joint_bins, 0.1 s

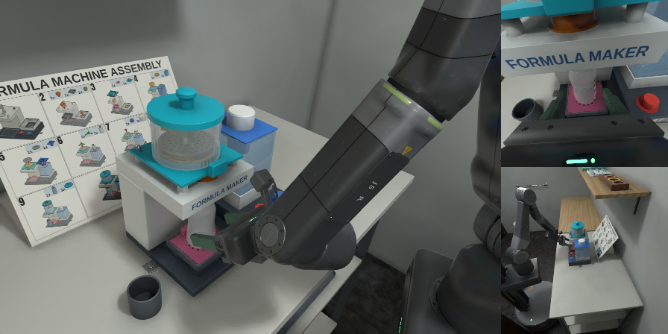R joints -36 40 110 71 -45 -32, 518 127 85, 84 -21 -50, -24 -97 -1, 72. Torso joints 425. Base. Camera 286 524 516, 34 -77 -54, -88 -46 9

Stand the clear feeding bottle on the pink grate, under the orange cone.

121 118 133 139 126 120 254 128 128 128 128
